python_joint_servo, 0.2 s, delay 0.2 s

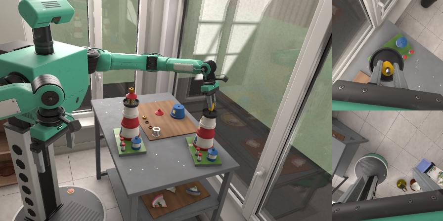R joints 142 73 -119 125 -67 99 -130, 413 -359 427, 0 0 -100, 0 -100 0, 110. L joints 74 56 -60 76 -102 84 -2, 723 468 299, 32 -10 -94, -31 -95 0, 23. Torso joints 711. Base. Camera 875 -804 945, -27 83 -50, 93 36 11
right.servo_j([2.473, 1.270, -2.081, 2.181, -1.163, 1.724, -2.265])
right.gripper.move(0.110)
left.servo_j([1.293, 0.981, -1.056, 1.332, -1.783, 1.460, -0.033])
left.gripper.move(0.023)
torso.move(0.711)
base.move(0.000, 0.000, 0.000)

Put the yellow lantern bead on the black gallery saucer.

left.servo_j([1.246, 0.985, -1.062, 1.336, -1.791, 1.406, -0.035])
left.gripper.move(0.016)
